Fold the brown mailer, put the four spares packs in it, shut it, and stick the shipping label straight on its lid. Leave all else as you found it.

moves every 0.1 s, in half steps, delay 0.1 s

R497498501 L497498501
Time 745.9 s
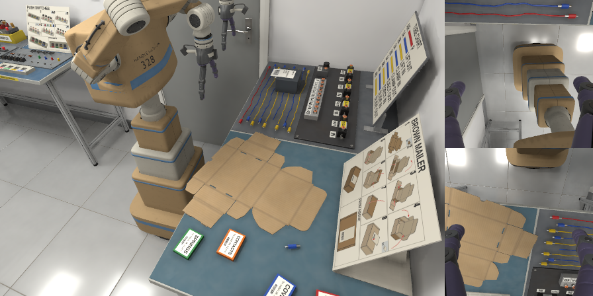C543 R482629473500600500531500595126t500426646i500574647e436554443 L502621548500600500469500405126t500575646i500426647e480550599

B503496495
B509486482
B517474465
B523464451
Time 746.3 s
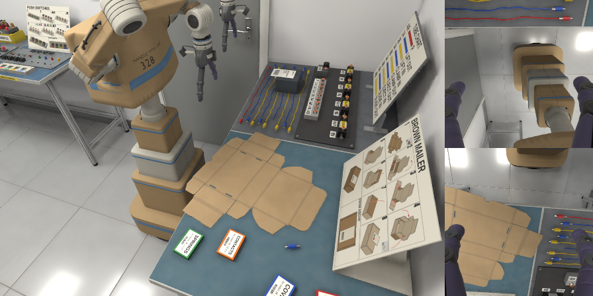C543 R480629467500600499534501594126t500426646i500574647e434554439 L503621542500600499465499406126t500575646i500426647e483550593

B528455440
B530452436
B529455440
B526460447
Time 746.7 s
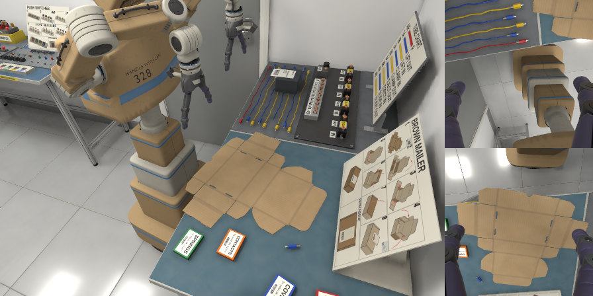C543 R473630433500600501549500587126t500426646i500574647e422554414 L508621504500600500451500413126t500575646i500426647e496550557

B520469459
B511482476
hold
hold
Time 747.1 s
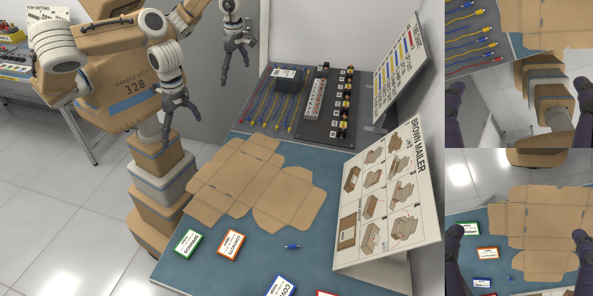C543 R463630409500600501559499581126t500426646i500574647e411553397 L506621475500600500441501420126t500575646i500426647e502550532

hold
hold
hold
hold
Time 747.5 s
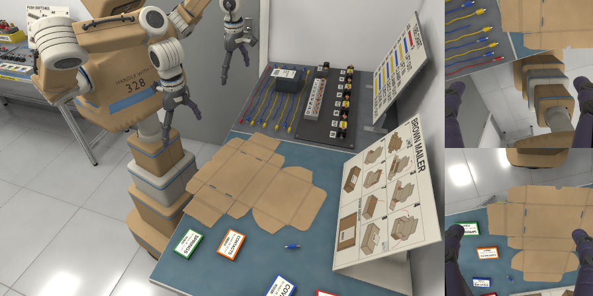C543 R464629411500600500559500581126t500426646i500574647e411554397 L507621476500600500441500419126t500575646i500426647e502550530

hold
hold
hold
hold
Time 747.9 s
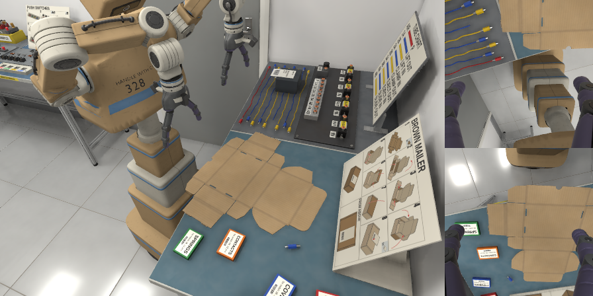C543 R464629411500600500559500581126t500426646i500574647e411554397 L506621476500600500441500419126t500575646i500426647e502550531

hold
hold
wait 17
L498500499500496500500
L500502496498486499500
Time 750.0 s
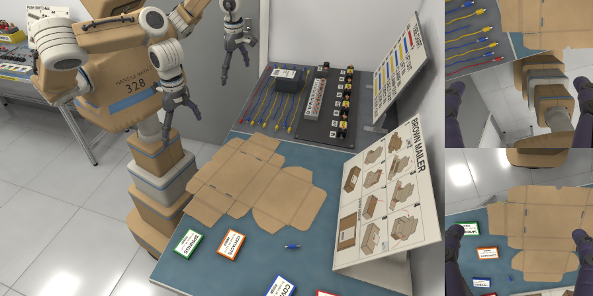C543 R464629411500600500559500581126t500426646i500574647e411554397 L507621476500600500441500419126t500575646i500426647e502550531

L505506492496476500500
L509508486493466500500
L512512481493458500500
L512516477492448502500
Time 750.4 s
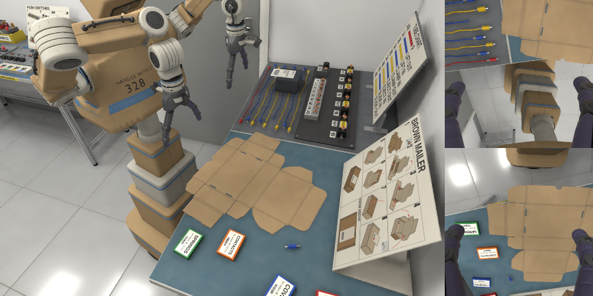C543 R464629411500600500559500581126t500426646i500574647e411554397 L508623474500600496459497409126t500575646i500426647e503552530

L514518474489438502500
L518520471488430504500e518524495
L521522471487424506500e518526495
L525524468485416509500e522532495
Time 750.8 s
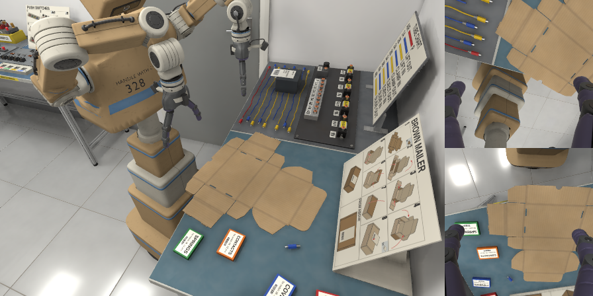C543 R464629411500600500559500581126t500426646i500574647e411554397 L513627467501599489507489401126t500575646i500426647e507556529

L525526468484414511500e524534496
L526528469484410514500e522536495
L529528469485404516500e520538494
L530528472484404518500e520540494
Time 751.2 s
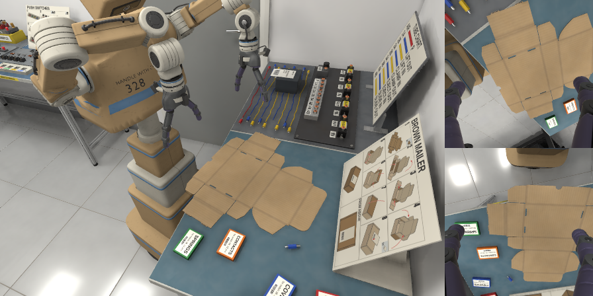C543 R464629411500600500559500581126t500426646i500574647e411554397 L519634460502598479568483428126t500575646i500426647e512563528

L529528473483404520500e520540498
L529528476483406520500e517538499
L530528479483408523500e517538499
L528526482483414523500e514534500
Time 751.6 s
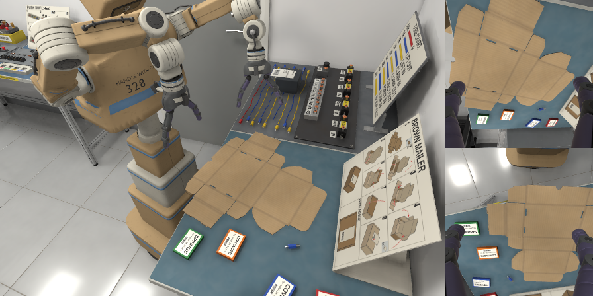C543 R464629411500600500559500581126t500426646i500574647e411554397 L526641454505595470599492492126t500575646i500426647e516571528

L529524485483418523500
L526522488487428520500
L523520491488436519500
L518518495488446516500
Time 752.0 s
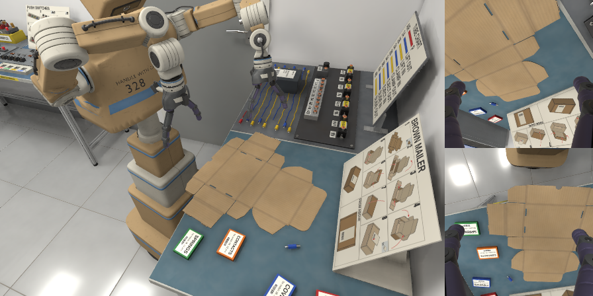C543 R464629411500600500559500581126t500426646i500574647e411554397 L533646450509593464587511549126t500575646i500426647e519579528

L514514497490456512500e504514500
L511510498494466510500e500506496
L506504499496478507500e502512497
L500502500498488503500
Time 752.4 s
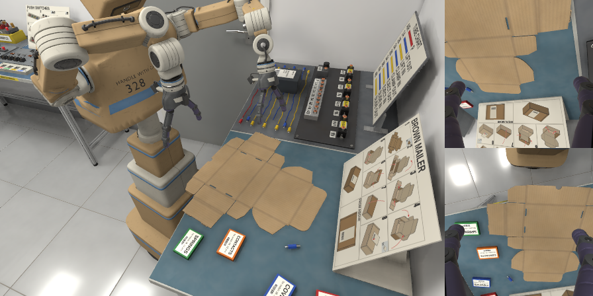C543 R464629411500600500559500581126t500426646i500574647e411554397 L537650449512591461566522571126t500575646i500426647e520582529

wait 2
L497496501
hold
R507506504502500494500t500509500i500491500 L501504498t500491500i500510500
R530526512505498482500t500512500i500488500e499514483 L510522492t500488500i500512500
